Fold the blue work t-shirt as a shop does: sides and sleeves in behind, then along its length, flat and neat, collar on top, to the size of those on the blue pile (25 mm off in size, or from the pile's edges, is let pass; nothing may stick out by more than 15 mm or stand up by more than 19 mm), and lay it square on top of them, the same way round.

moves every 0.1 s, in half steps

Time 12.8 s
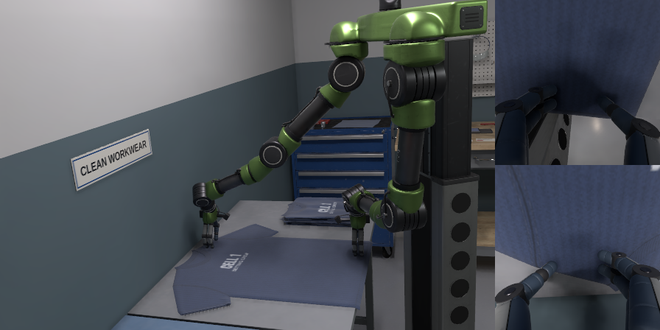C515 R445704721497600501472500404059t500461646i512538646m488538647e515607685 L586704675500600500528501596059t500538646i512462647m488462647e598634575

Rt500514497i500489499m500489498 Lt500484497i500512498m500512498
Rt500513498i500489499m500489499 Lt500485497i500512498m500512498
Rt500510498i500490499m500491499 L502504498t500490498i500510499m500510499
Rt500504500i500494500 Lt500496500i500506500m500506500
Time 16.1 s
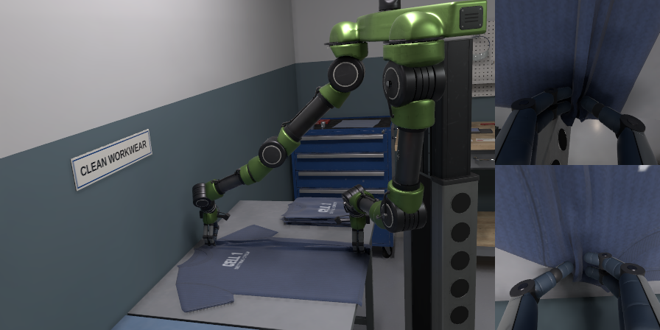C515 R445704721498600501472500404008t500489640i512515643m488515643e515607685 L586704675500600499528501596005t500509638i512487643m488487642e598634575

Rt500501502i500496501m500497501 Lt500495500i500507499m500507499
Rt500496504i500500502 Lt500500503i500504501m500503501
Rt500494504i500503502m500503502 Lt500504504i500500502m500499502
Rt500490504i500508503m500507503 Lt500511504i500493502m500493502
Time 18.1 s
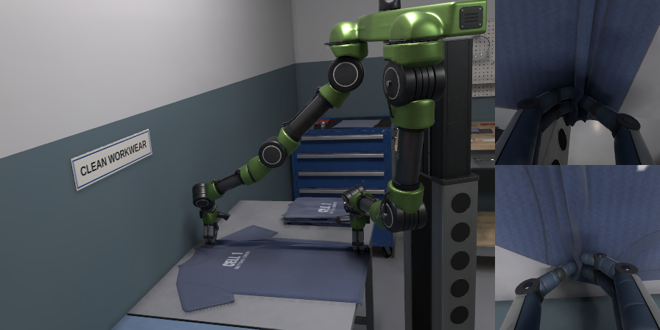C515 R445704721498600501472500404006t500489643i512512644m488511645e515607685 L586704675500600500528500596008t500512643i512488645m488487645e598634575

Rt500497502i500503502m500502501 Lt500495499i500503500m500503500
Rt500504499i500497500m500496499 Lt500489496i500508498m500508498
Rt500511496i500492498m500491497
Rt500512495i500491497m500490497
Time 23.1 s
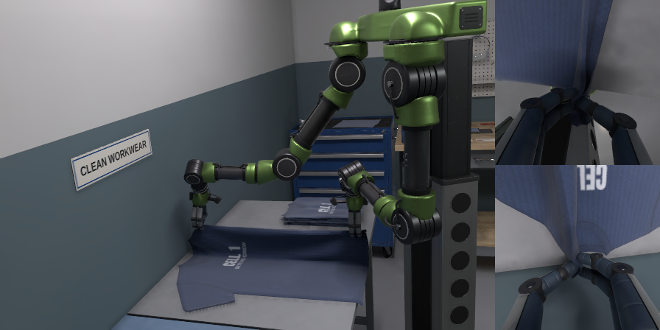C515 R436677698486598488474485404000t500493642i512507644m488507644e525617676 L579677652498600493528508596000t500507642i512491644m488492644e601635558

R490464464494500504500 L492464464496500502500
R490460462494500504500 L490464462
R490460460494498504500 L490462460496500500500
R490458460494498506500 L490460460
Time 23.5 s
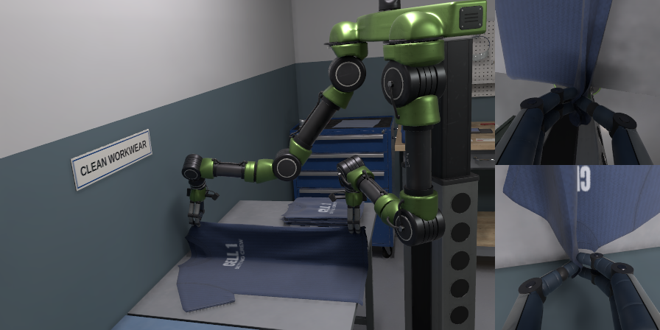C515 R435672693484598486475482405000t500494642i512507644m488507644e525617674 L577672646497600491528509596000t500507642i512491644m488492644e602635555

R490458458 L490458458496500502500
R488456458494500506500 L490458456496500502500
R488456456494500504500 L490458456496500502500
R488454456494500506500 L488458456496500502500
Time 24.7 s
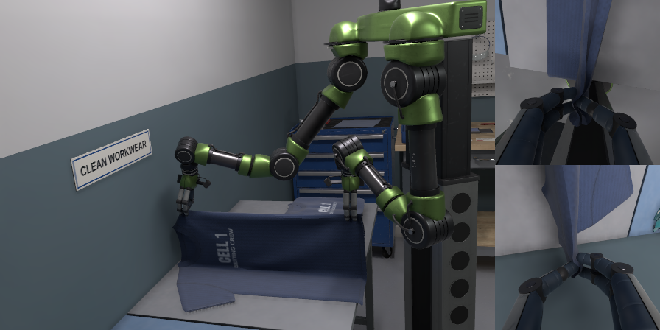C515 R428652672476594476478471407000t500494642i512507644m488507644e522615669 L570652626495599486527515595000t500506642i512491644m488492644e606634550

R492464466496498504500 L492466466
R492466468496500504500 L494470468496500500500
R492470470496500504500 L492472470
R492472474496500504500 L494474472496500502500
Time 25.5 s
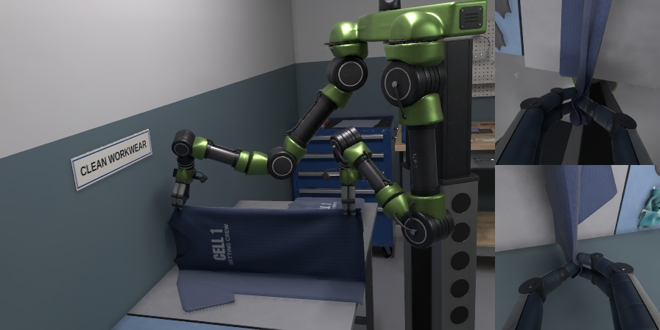C515 R426645665474593473479468408000t500494642i512507644m488507644e519613666 L568645618495598483527517595000t500506642i512491644m488492644e607634551

hold
hold
hold
hold
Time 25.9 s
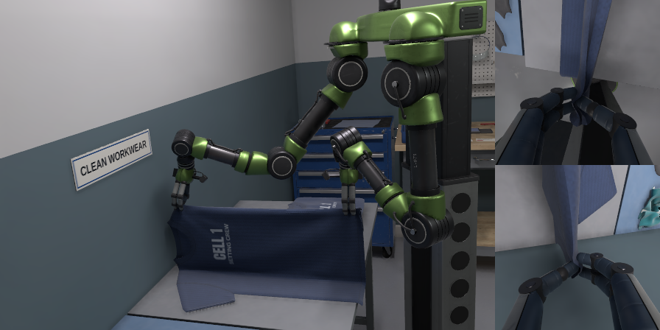C515 R426645665474593473480468408000t500494642i512507644m488507644e519613666 L568645618495598483527518595000t500506642i512491644m488492644e606634551

hold
hold
hold
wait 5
R504502504498500500500 L504504504
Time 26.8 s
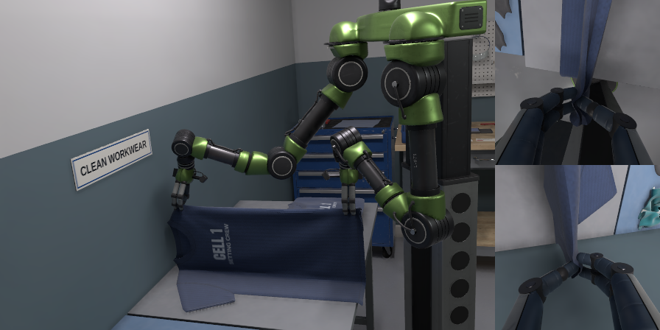C515 R426645665474593473480468408000t500494642i512507644m488507644e519613666 L568645618495598483527518595000t500506642i512491644m488492644e606634551

R504506508 L506508508
R506512512 L508512512
R508514514 L508514514
R508516516500500498500 L508518516498500502500
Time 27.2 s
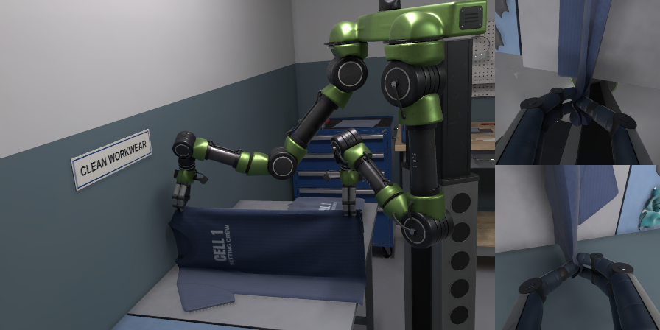C515 R426647667474593472480467408000t500494642i512507644m488507644e520613667 L569647620495598483527518595000t500506642i512491644m488492644e606634551

R508516518 L508520518
R508518520 L510522520
R510522522 L510522520498500500500
R510522524500500498500 L510522522
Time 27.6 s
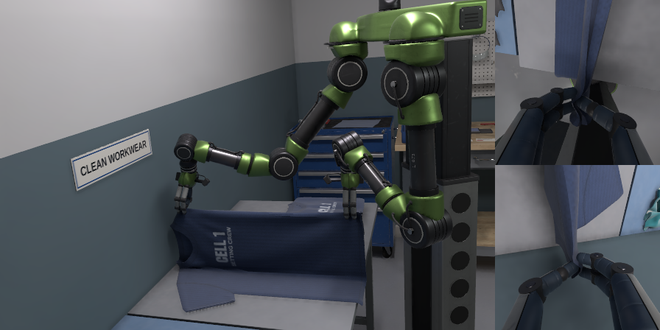C515 R427650670475593472479467408000t500494642i512507644m488507644e521614668 L570650623494598482527519594000t500506642i512491644m488492644e606635551

R510524524 L512524524498500500500
R510524526498500498500 L512526526
R512526526 L512528526498500502500
R512528528498500498500 L512530528
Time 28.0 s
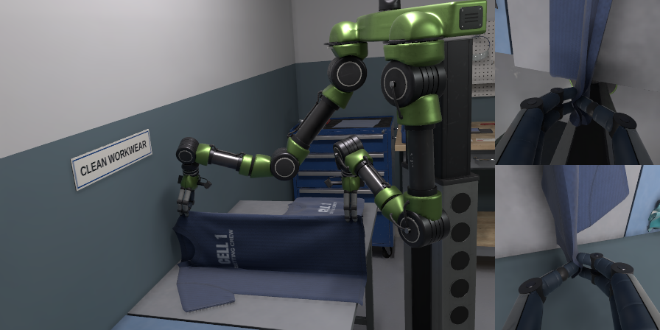C515 R428655674476593472479466408000t500494642i512507644m488507644e522615670 L571655628494598480527521594000t500506641i512491644m488492644e604635553

R512528528 L512530528498500502500
R512528532m500480490 L514530530496500502500
R512528532498500500500 L514530532496500502500
R514530534496500500500 L514530534494500502500
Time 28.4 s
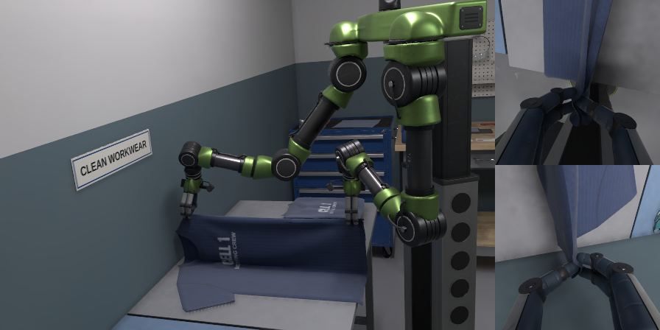C515 R430659679477593471479466408000t500494642i512507644m488507644e524616672 L573660633493597478527523594000t500506641i512491645m488492644e603635555

R514530534 L514532534494500502500
R514532536496500498500 L514532536494500502500
R514532534 L516532536494500502500
R514532536496500500500 L516534536494500502500
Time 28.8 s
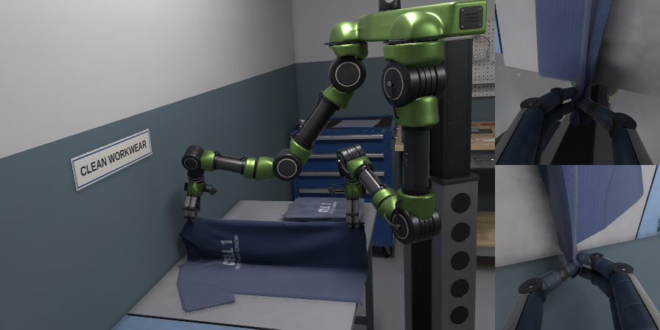C515 R432665685478592469478464409000t500494642i512507644m488507644e525617675 L575665639492596474526527593000t500506641i512491645m488492644e601635559

R514532536496500500500 L516534536494500502500
R516532536496500500500 L516534536494500502500
R516532538496498500500 L516534536494500502500
R516532538496498500500 L516534538494500502500
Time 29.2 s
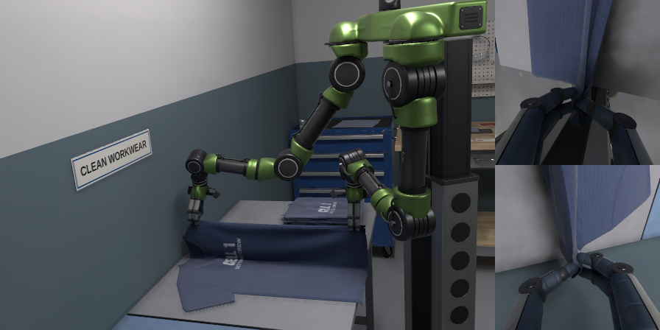C515 R434670690478592467478462410000t500494642i512507644m488507644e527618677 L576670644491595471526530592000t500506641i512491645m488492644e600635564

R516534538496500500500 L516536538494500502500
R516534536496500498500 L516534538494500502500
R514534538 L516534536494500504500
R514532538496500500500 L516534538494500504500
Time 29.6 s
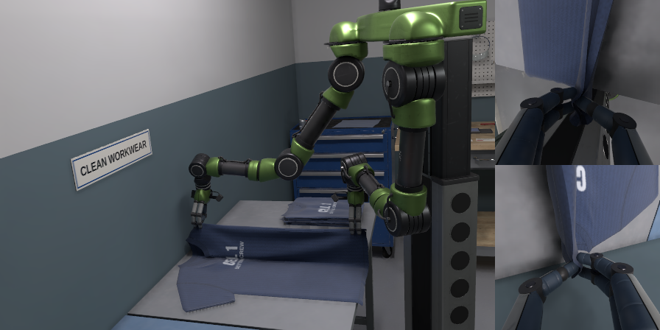C515 R436676696479591464478460411000t500494642i512507644m488507644e528618680 L578676650490594467526534590000t500506641i512491645m488492644e599634570

R514532538496500500500 L516536538494500502500
R516532538496500500500 L514534538494500502500
R516532536496500500500 L516534536494500502500
R514532536496500500500 L516534536494500502500
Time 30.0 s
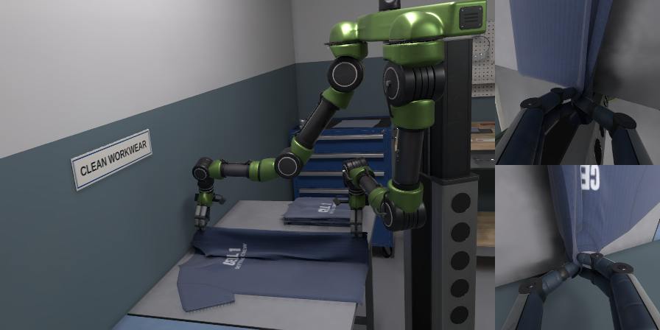C515 R438682703479590462478458412000t500494642i512507644m488507644e528618683 L581682657488592463525539589000t500506641i512491645m488492644e598633576

R514532536 L516534536494500502500
R514530536496500498500 L514532536494500502500
R514530536 L514532536494500502500
R514530534496500498500 L514532534494500502500
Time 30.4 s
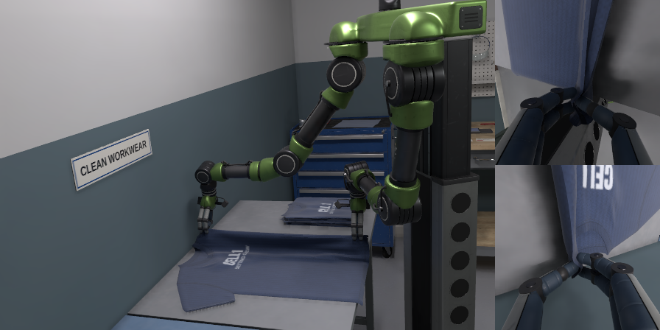C515 R440686708480589460478456413000t500494642i512507644m488507644e528617686 L582687662488591460525542587000t500506641i512491645m488492644e598632583

R514530534 L514532534494500502500
R514530532496500500500 L514530532494500504500
R512528532 L514528530
R512526530496500500500 L514526530496502502500
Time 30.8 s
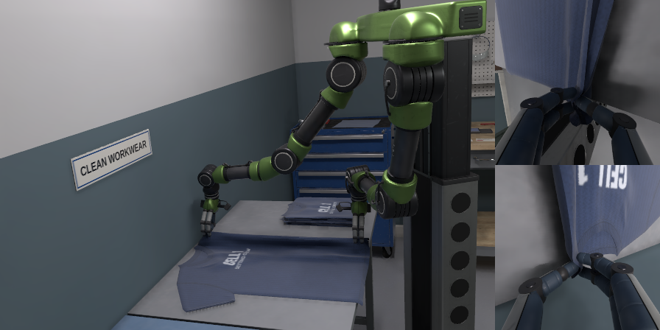C515 R442692714481589458478454414000t500494642i512507644m488507644e527615690 L584692668486589456524546586000t500506641i512491645m488492644e598630591

R512524530 L514526530496502502500
R512522530496500500500 L512524530494500502500
R512518530494500500500 L512522530494500502500
R512516530492498500500 L512520530494500502500
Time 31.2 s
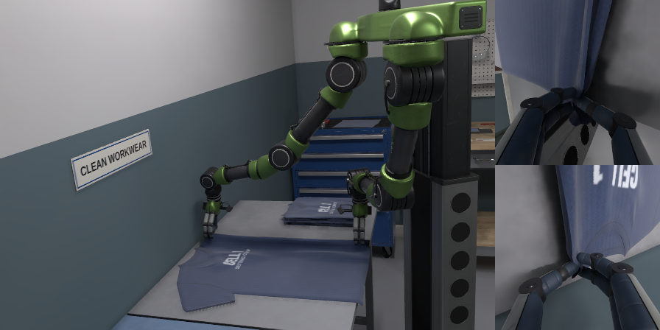C515 R443696719481587455478452415000t500494642i512507644m488507644e525613694 L586696673485587453524549584000t500506641i512491645m488492644e598627598

R512516530t500523486 L512518528494500502500
R512512526494500502500 L512514528496500502500
R512510526 L512510524496500502500
R512506524496500502500 L512508524
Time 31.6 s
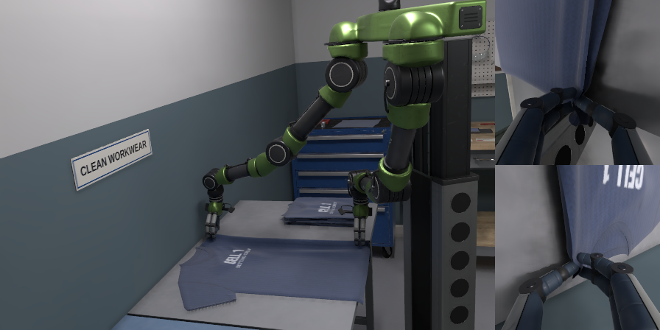C515 R445699724481586452479449417000t500494642i512507644m488507644e523609698 L587699678484586451523552582000t500506641i512491645m488492644e598623605

R510504522 L512506522498500502500
R510502520498500500500 L510504520
R508500518 L508504518498500500500
R508500512 L506502512
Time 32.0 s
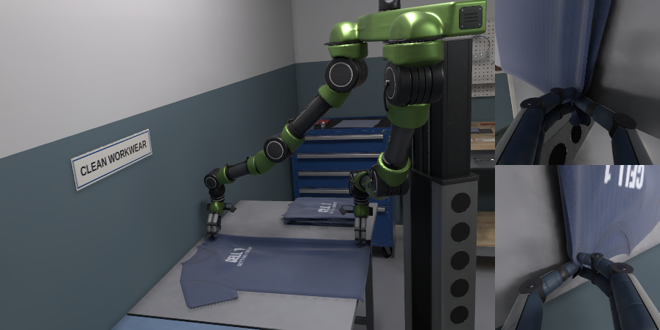C515 R446700727481585451479448418000t500494642i512507644m488507644e521607701 L588700681484585450523553582000t500506641i512491645m488492644e598620611

hold
hold
hold
hold
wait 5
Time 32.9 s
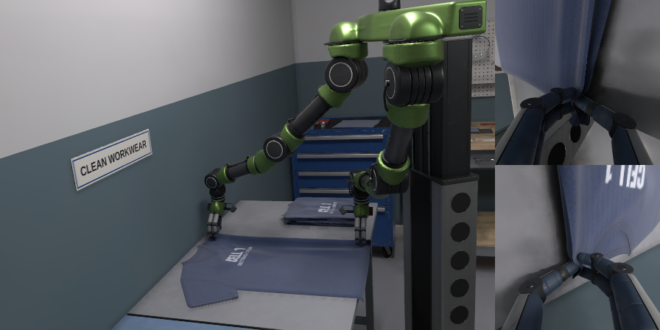C515 R446700728481585451478448418000t500494642i512507644m488507644e521606702 L589700681484585450523553582000t500506641i512491645m488492644e598619612

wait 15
R504496498t500521487i500483491m500482490 L500498500t500480488i500519490m500518491
R506496498t500508495i500494496m500494496 Lt500493496i500508496m500507497
R506496496498500500500t500489502i500511501m500511501 Lt500512503i500491501m500490501
Rt500479504i500519503m500519503 L500500498t500521504i500483502m500483502
Rt500477504i500520503m500520503 Lt500523504i500482502m500481502
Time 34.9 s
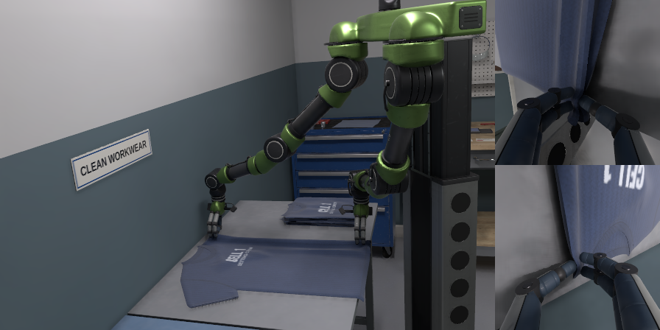C515 R446700728481585451478447418012t500486643i512515645m488514645e521606702 L588700682484585449523553582013t500515644i512484646m488485645e598619613

R504498498t500485503i500513502m500513502 Lt500515502i500487501m500487501
Rt500495500i500505500m500505500 Lt500505500i500495500m500495500
hold
Rt500501500i500499500 Lt500499500i500501500
Rt500497500i500503500m500504500 L502498500t500503500i500497500m500497500
R504492504502500500500 L504496504
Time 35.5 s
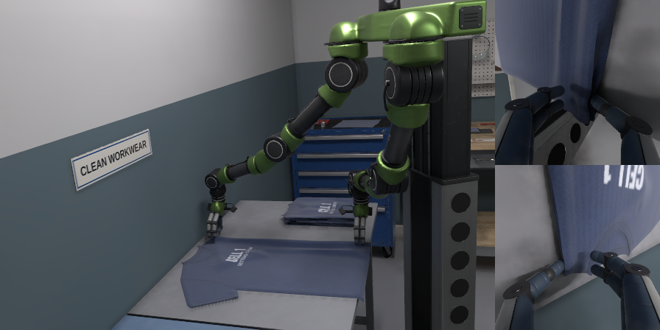C515 R446700728481585450478447418037t500472645i512527647m488527647e521606702 L588700682484585449523553582038t500528645i512473647m488473646e598619612

R506490508 L506492510502500500500
R510486516504500500500t500498500i500502500 L508488516504500500500
R512484520504500500500 L510484520506500500500
R512480522508500498500 L510480522508500498500
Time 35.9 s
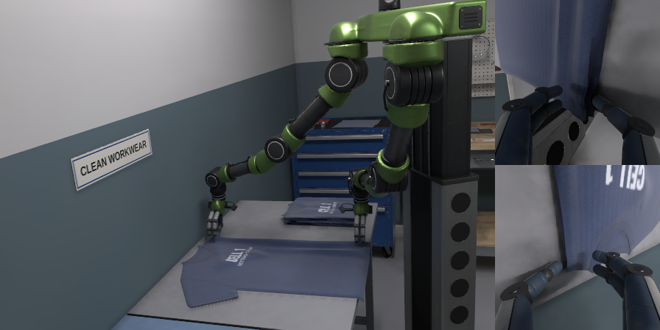C515 R447699730481585451478448417044t500469645i512530647m488530647e523607702 L589699683484585450523552582044t500531645i512470647m488470646e598618614

R510476520510500496500 L510476522510500498500
R508468516516500494500 L508470518516500494500
R506460510520500494500 L506464510520500494500
R506456504524500492500 L504460504524500492500
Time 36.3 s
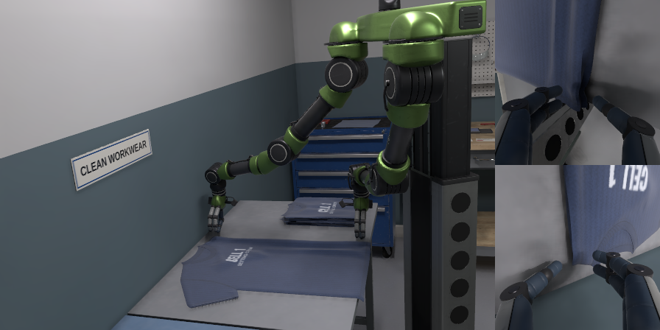C515 R448695734483589458477455414045t500468645i512530647m488530647e525610700 L590695687486589457524545586044t500531645i512470647m488470646e598619611

R504452498524502492500 L502456500524500492500
R502452496524502492500 L502454496522500492500
R500454492522502494500 L500454492520500494500
R500456492520500494500 L500458490520500494500
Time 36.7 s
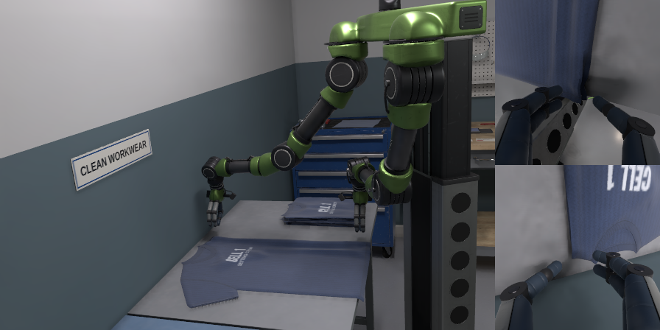C515 R448687734487595471475468409045t500468645i512530647m488530647e527614695 L590688688490595469526532591044t500531645i512470647m488470646e598624603

R500458490518500494500 L500460490518500494500
R500460490516500494500 L500464492516500494500
R500464490514500494500 L500466492514500496500
R500468492514500496500 L500470492512500496500
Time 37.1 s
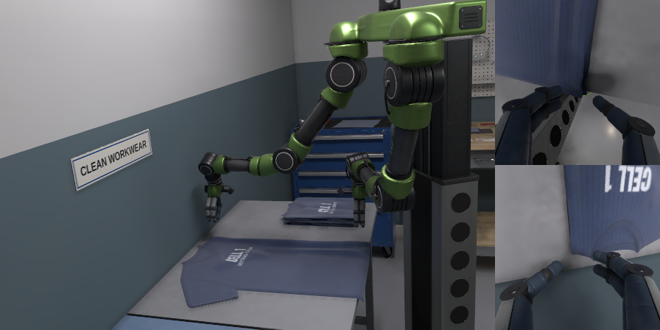C515 R448682733489597479474477406045t500468645i512530647m488530647e528616692 L590682687493597478527523593044t500531645i512470647m488470646e598628596

R500474496512500496500 L500474494512500496500
R502484496
hold
L502496498
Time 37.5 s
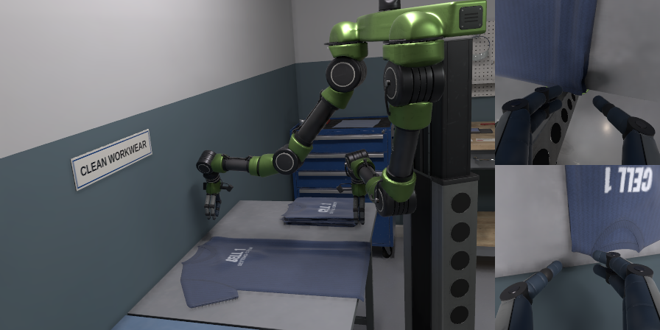C515 R448679732491598485473483405045t500468645i512530647m488530647e528616690 L590679686495598484527517595044t500531645i512470647m488470646e597629593

hold
hold
hold
R510496506502504500500t500495500i500506500m500506500 L498498488502504500500t500506500i500494500m500494500
R520496512502510498500 L494498476502510500500
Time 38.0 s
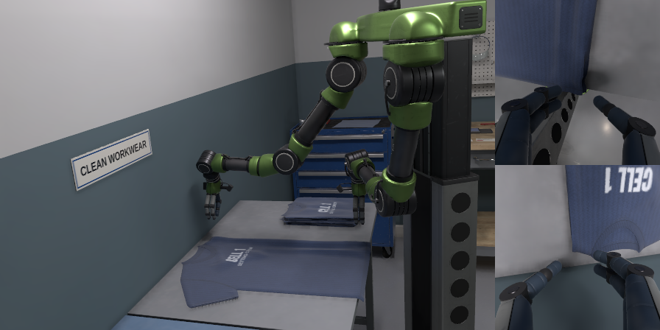C515 R448679732491598485473483405046t500468645i512531647m488531647e528616690 L590679686495599484528517595046t500532645i512469647m488469646e597629593

R530496520504516498500t500495500i500505500m500505500 L488498464504514498500
R534496524504518496500 L486500456504518498500
R540496528506520496500 L482498450506520496500
R544496532506522496500 L483498444506522496500
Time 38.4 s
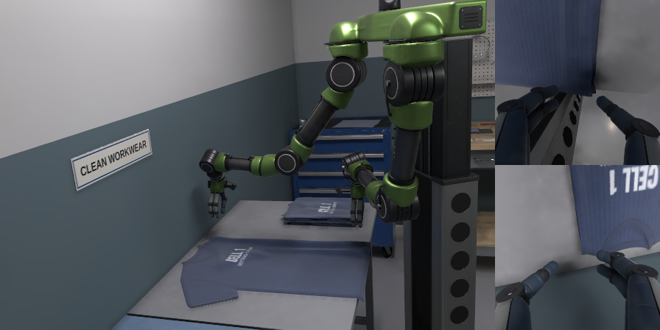C515 R453678736492599488464485408055t500463645i512536647m488536647e530617691 L587678680495599487536514592055t500537645i512464647m488465646e597631586

R548496536506526496500 L479498440506524496500
R548496538506526496500 L479498438506526496500
R550496538506528494500 L477498436506528496500
R552496541508528494500 L479498434506528494500
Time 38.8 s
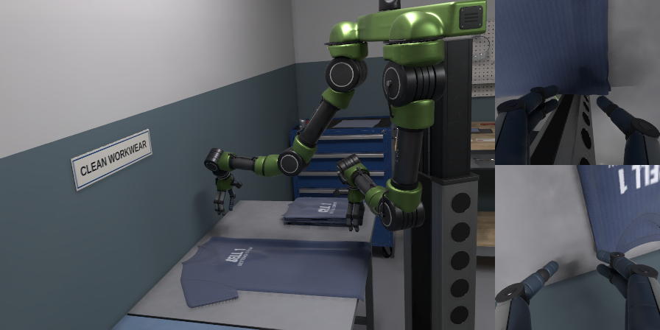C515 R461678743493599493450490414056t500463645i512536647m488536647e533619692 L583678669496600492551509586056t500537645i512464647m488464646e597633577

R550496538508528494500 L477498434506528494500
R550496538508528494500 L477498434506526496500
R550496538506526494500 L479498436506526496500
R548496536506526494500 L481498438506526496500
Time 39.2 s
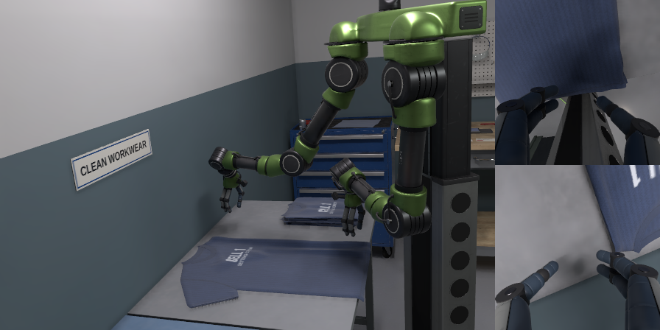C515 R469678750495600497437495422056t500463645i512536647m488536647e535619694 L579678659497600496563505578056t500537645i512464647m488464646e598635568

R544496534506524496500 L481498442506524496500
R540496532506522496500 L481498448506522496500
R536496526506518496500 L484498454504518496500
R532496524504516496500 L488498462504516498500
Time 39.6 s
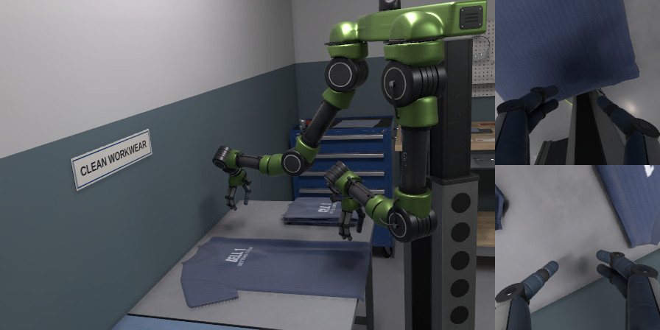C515 R475677755497600501428499430056t500463645i512536647m488536647e536620696 L576678651500600500572501570056t500537645i512464647m488464646e600635562

R522498514 L494498474
R512498508502506498500
R506498502 L500500494500502500500
hold
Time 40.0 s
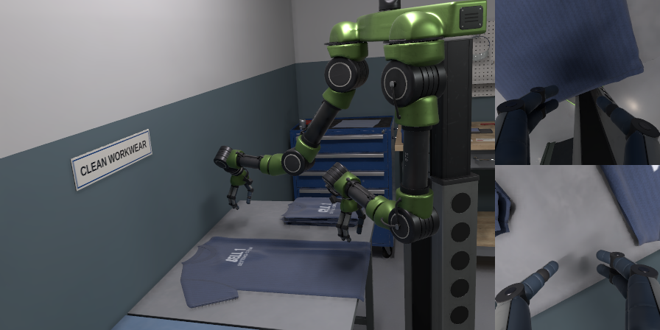C515 R477677757498600502426500433056t500463645i512536647m488536647e537619696 L575678649500600500574500567056t500537645i512464647m488464646e601635561

hold
L502498498
L502498498 B500500503
B500501513
B500503528
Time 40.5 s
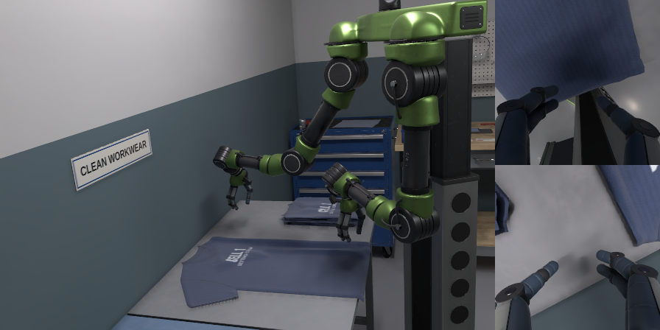C515 R475678755499600502427500432056t500463645i512536647m488536647e536619695 L575678648500600500573500568056t500537645i512464647m488464646e601635560

B499505544
B499506556
B499507566
B499507573
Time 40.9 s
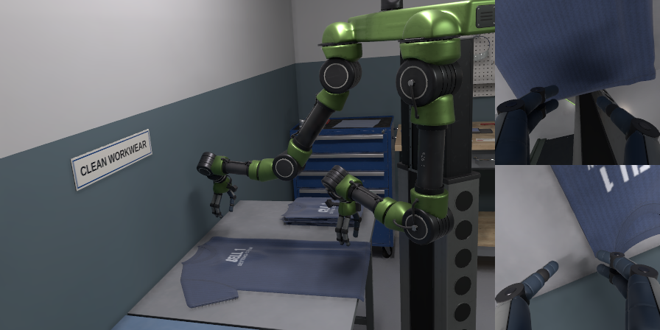C515 R459677735498600502436500423056t500463645i512536647m488536647e526620681 L572678642500600500564500577056t500537645i512464647m488464646e611635557

B499508576
B499508576
B499508573
B499506567
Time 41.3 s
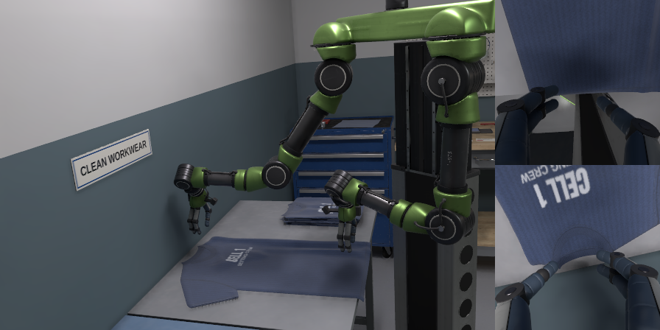C515 R437678692498600502456501410056t500463645i512536647m488536647e515619658 L568678628500600500544500590056t500537645i512464647m488464646e625635556

B499505557
B499504544
B500504530
B500502515
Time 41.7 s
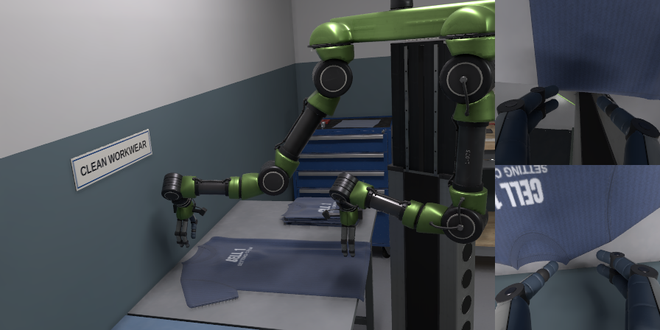C515 R429677666498600501468501405056t500463645i512536647m488536647e511619643 L568678621500600500531500595056t500537645i512464647m488464646e634635557

hold
hold
hold
hold
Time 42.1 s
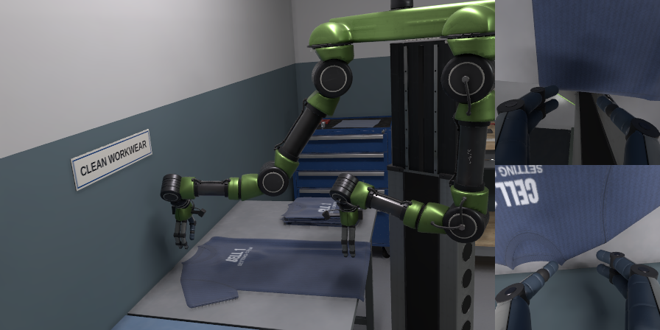C515 R429678665498600501469500405056t500463645i512536647m488536647e511619642 L568678621500600500531500595056t500537645i512464647m488464646e634635557

hold
hold
R502500500 L502502500
R502512500e498512500 L502514500e498514502
